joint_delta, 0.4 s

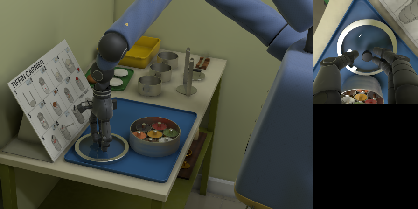R joints 118 1 -116 104 -59 21 -129, 648 169 42, 0 -1 -100, 78 -63 0, 38, tips 0 -31 177, 15 30 178, -15 30 178. Torso joints 555. Camera -228 1413 1011, 42 -77 -47, -86 -50 6

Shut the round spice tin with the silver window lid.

R500500500501500499500489t500505500i500495500m500494500
